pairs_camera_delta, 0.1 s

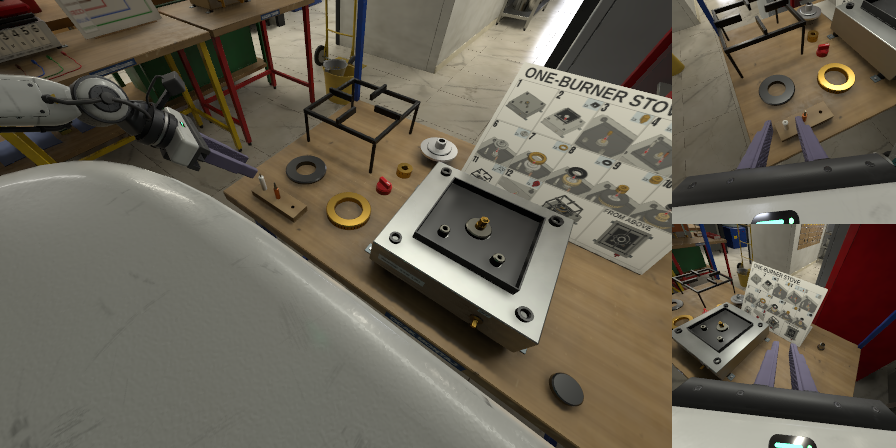R 504 99 162, 16 -33 93, 98 16 -11, 19. L -207 -135 584, 54 16 83, 56 66 -49, 42. Base. Camera 1302, 0 -59 -81

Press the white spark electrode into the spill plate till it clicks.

R: position x=+0 y=+0 z=+0 | L: position x=+1 y=+0 z=+0 rotation rx=+0.0 ry=+0.0 rz=+0.1 | base forward=+0 left=+0 turn_left=+0.0
